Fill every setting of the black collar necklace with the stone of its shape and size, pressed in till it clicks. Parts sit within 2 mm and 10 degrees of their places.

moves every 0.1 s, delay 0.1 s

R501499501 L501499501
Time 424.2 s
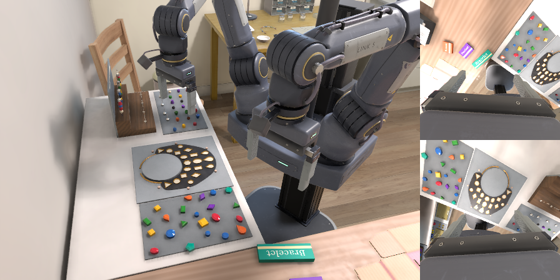C538 R478620444500600500430500571110e506543515 L533608362500600500430500571110e601545402

B500500496
B500500485
B500500471
R500500501 B500500458
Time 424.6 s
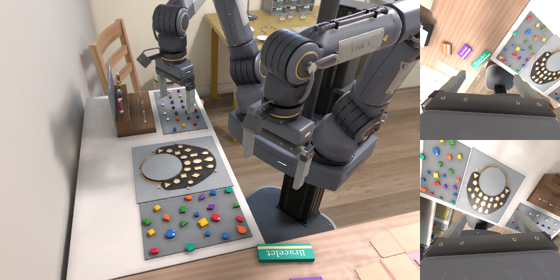C538 R477620449500600500433500574110e508543518 L528608365500600500433500574110e597545401

B500500446
B500500436
B500500432
B500500430
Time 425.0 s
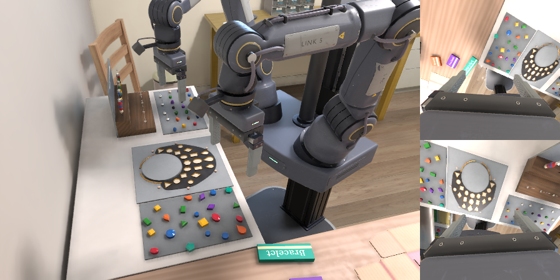C538 R472620469500600500448500585110e515543531 L507608377500600500448500585110e582545400

B500500428
B500500433
B500500439
B500500449
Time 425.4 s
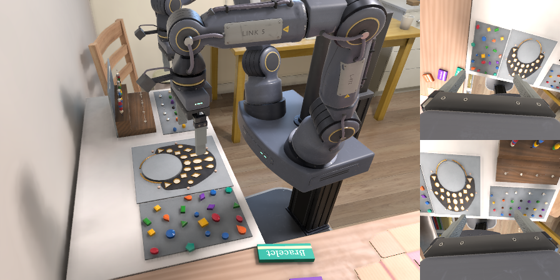C538 R471620492500600500467500594110e527543544 L487608395501600500467500594110e564545402

B500500460
B500500472
B500500488
hold
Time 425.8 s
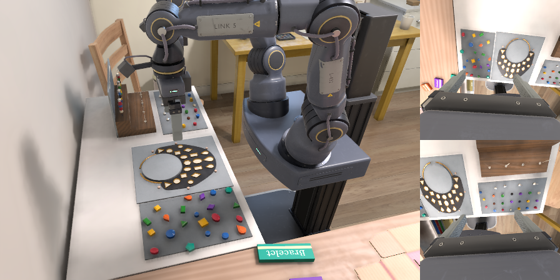C538 R472620501500600500475500597110e532543549 L479608403501600500475500597110e557545404

hold
L503504501500501500460 B500500500
L506510502500501500460
L513519503500503500460
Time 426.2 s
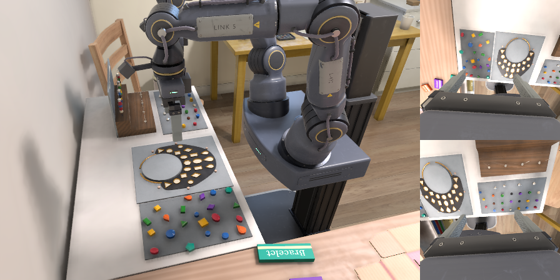C538 R472620501500600500475500597110e532543548 L480611404501600500476500597110e558545404

L520527504500505500500
L525534506500507500500
L528540507500508500460
L529544507500507500460
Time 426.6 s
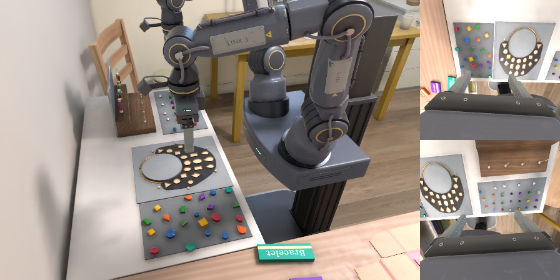C538 R472620501500600500475500597110e532543548 L490626406501600500485500599071e565544403

L528546507500507500460
L528547507500508500500
L529547507500508500500
L530545507500508500500
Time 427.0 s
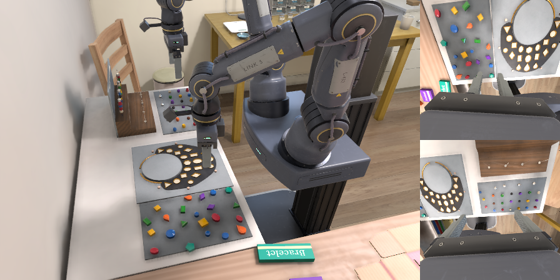C538 R472620501500600500475500597110e532543548 L502647409501600500497500600031e566544402

L528541507500507500500
L526537506500507500500
L522531506500506500500
L514520504500504500500
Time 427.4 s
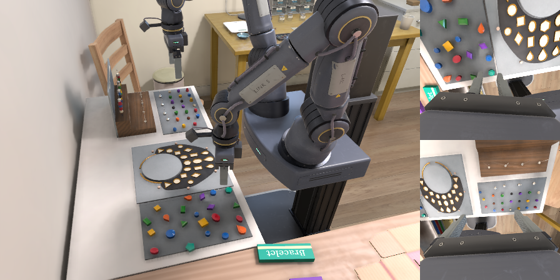C538 R472620501500600500475500597110e532543548 L512662411501600500507500600031e564545401

L508512502
L504506501
hold
hold
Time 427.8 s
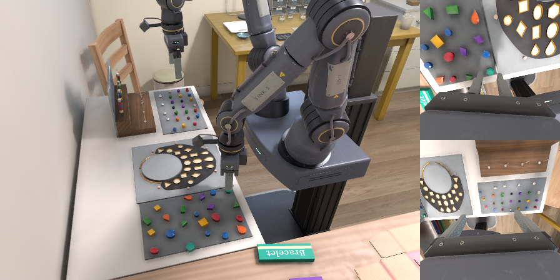C538 R472620501500600500475500597110e532543548 L515667412501600500509500600031e561546401

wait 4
L501499500
hold
hold
L501502500
L501505500
L501508501
L501510501500501501500
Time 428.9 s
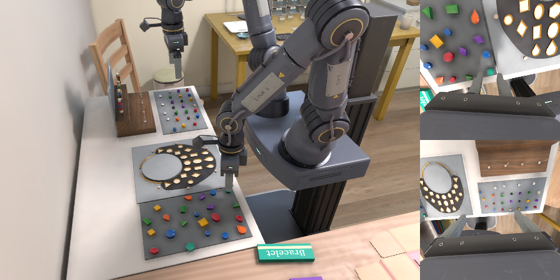C538 R472620501500600500475500597110e532543548 L515668412501600500509500600031e560546401

L501510500
L501509500500500500500
L500507500
L500503500
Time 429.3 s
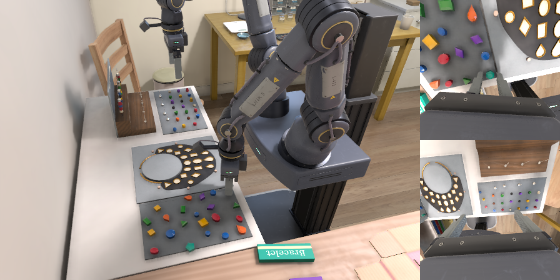C538 R472620501500600500475500597110e532543548 L515672412500600500509500600031e555547400

L501501500
hold
hold
hold
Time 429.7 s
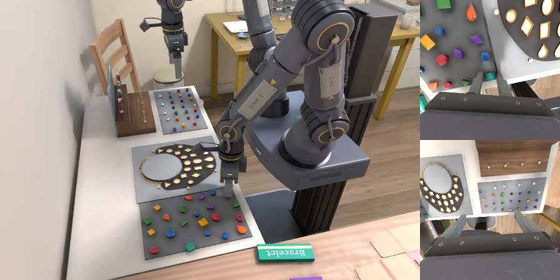C538 R472620501500600500475500597110e532543548 L515674412501600500510500600031e554548400

L500499500500500500469
hold
hold
hold
hold
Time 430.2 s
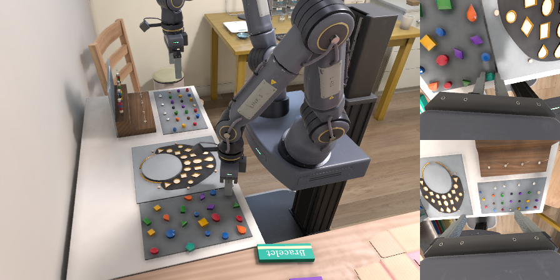C538 R472620501500600500475500597110e532543548 L515673412501600500510500600018e554548400

hold
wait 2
L501493501
L501487501
L497483505500499500500
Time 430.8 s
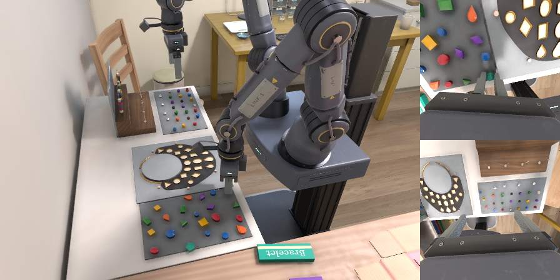C538 R472620501500600500475500597110e532543548 L515671412501600500510500600018e557547401

L491483510500497500500
L481489519500494500500
L471495527500491500500
L466499533500490500500
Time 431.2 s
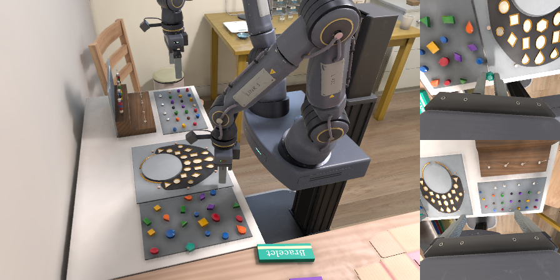C538 R472620501500600500475500597110e532543548 L507666420501600500501500600018e554547404

L464500536500489500500
L462500538500488501500
L463501537501488501500
L469504531501490501500
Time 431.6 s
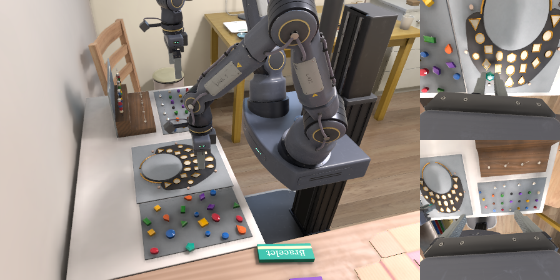C538 R472620501500600500475500597110e532543548 L491666436501600500483500599018e539551413

L476507524500493500500
L485508515500496500500
L494508506500498501500
L499507501
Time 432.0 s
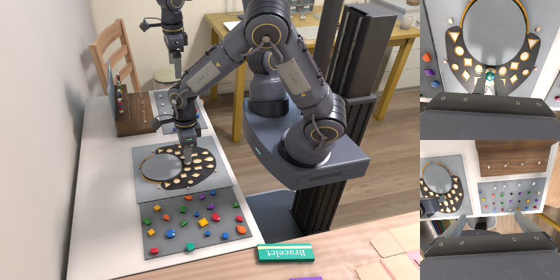C538 R472620501500600500475500597110e532543548 L483670443501600500476501597018e531554419

L501505500
hold
hold
hold
L501501499
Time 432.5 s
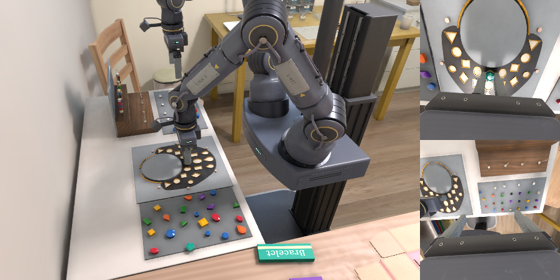C538 R472620501500600500475500597110e532543548 L483671443500600500476500597018e530555419

L501502499
L501503499
L501503500
L501505500
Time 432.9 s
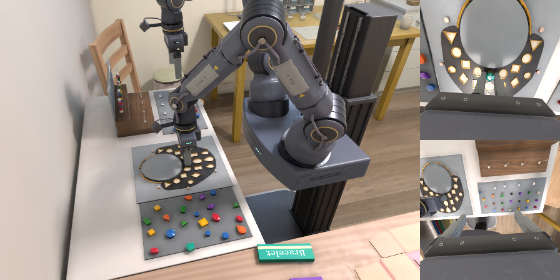C538 R472620501500600500475500597110e532543548 L483673443500600500476500597018e530555419

L501508500
L501511500
L501513499
L501514499
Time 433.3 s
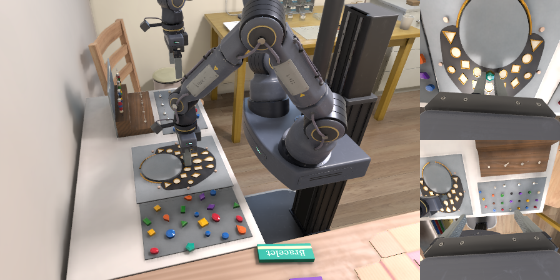C538 R473620501500600500475500597110e532543548 L483673443500600499476501597018e529556420

hold
hold
L501506500500500500511
L501501500
L501499500
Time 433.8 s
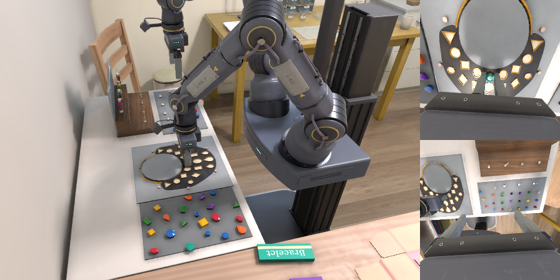C538 R472620501500600500475500597110e532543548 L483673443500600500476500597018e529556419

hold
L501499500500500500500
L501498500
L501493500
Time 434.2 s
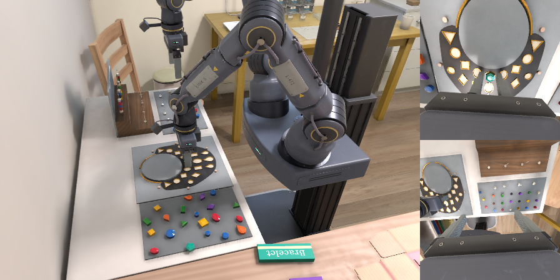C538 R472620501500600500475500597110e532543548 L483673443501600500476500597029e529556419

L501487499
L503484494500503500500
L506483487500508500500
L511489474500515500500
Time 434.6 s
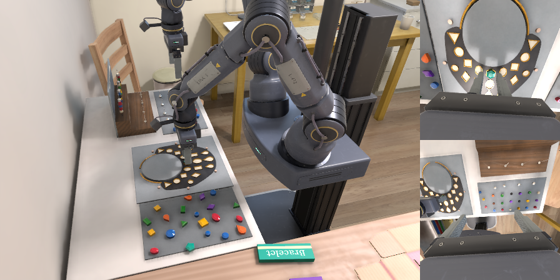C538 R472620501500600500475500597110e532543548 L484669442501600500478500597029e532554418

L517496462500522500500
L520499453500527500500
L521499451500529500500
L521500450500529500500
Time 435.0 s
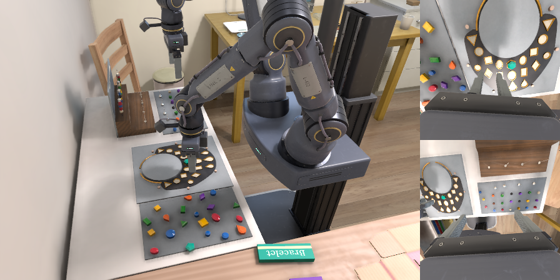C538 R472620501500600500475500597110e532543548 L491666424500600500514500599029e544551403

L521500449500530500500
L521501450499530500500
L520501451499529500500
L519501455500527500500
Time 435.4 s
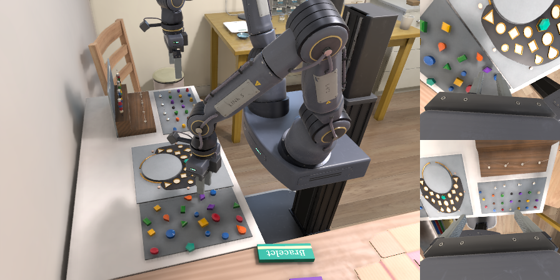C538 R472620501500600500475500597110e532543548 L499666402500600500555500583029e555551393

L516501462500523500500
L510501476499515500500
L506501487499508500500
L502500495
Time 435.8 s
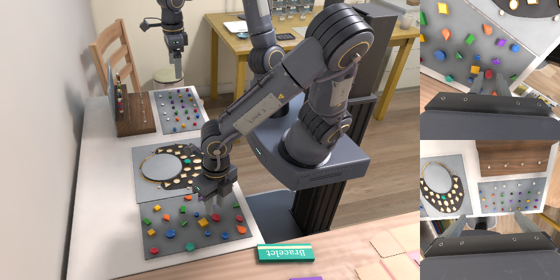C538 R472620501500600500475500597110e532543548 L505667388500600500577500564029e560552389

hold
hold
hold
hold
L501502501500501500500
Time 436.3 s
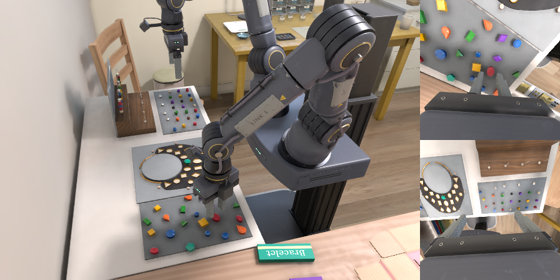C538 R472620501500600500475500597110e532543548 L505667387500600500577500563029e560552389

L501505501
L501508501
L501509501
L501509501
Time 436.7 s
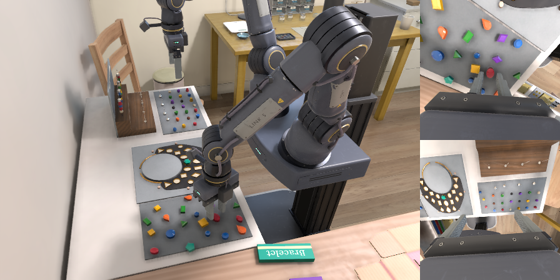C538 R472620501500600500475500597110e532543548 L505670387500600500578500563029e557553388

L501509501
L501506500500501500500
L501503500
hold
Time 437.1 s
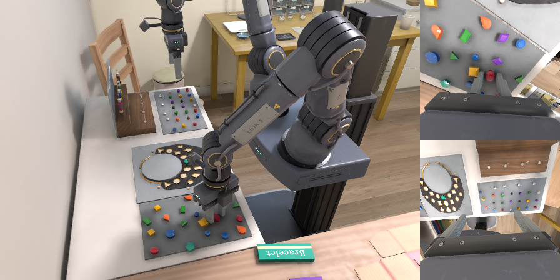C538 R472620501500600500475500597110e532543548 L505673387500600500578500562029e555554388

L501500501
hold
hold
L501499500500500500471
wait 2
L500500501
hold
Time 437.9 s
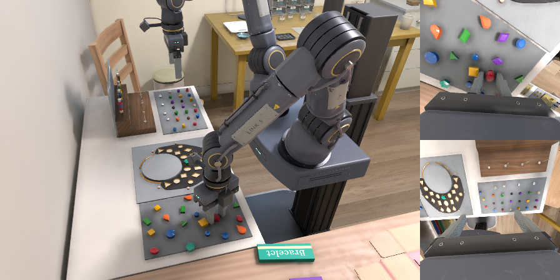C538 R472620501500600500475500597110e532543548 L505674387500600500578500562019e555554387

hold
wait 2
L501493500
L501487502500499500500
L499483507500496500500
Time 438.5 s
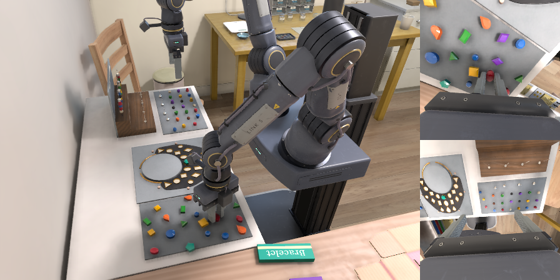C538 R472620501500600500475500597110e532543548 L505672387500600500578500562018e557553388

L497483514500492500500
L494488528500484500500
L491495541500477500500
L489499550500473500500
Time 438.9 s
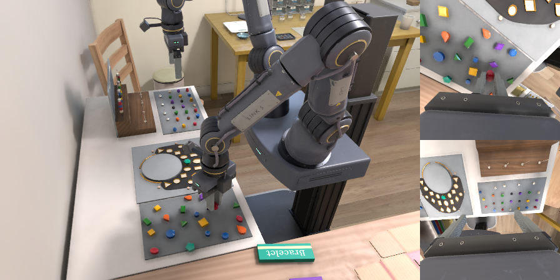C538 R472620501500600500475500597110e532543548 L503666396500600500566500575018e556550393

L487500554500470500500
L488499554500469500500
L488499555501468500500
L488500554501468500500
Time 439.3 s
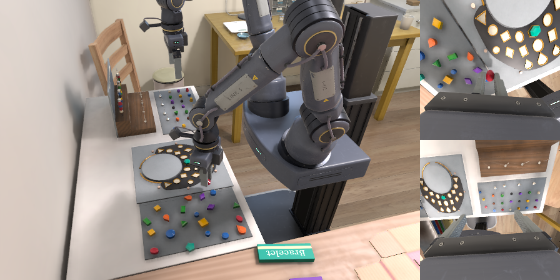C538 R472620501500600500475500597110e532543548 L498666419501600499527501596018e546550404

L488502554500469501500
L490504546500474501500
L492507535501480500500
L495509522501487500500
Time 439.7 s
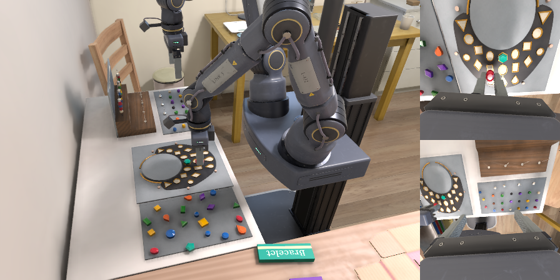C538 R472620501500600500475500597110e532543548 L493667441501600499484501599018e537551417

L498508509500494501500e490505505
L500506503e494504500
L501505500e496503500
Le498502500
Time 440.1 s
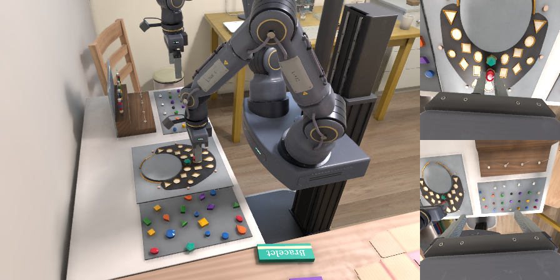C538 R472620501500600500475500597110e532543548 L491671445500600500476500597018e534552419

hold
hold
L501500500
L501502500
L501503500
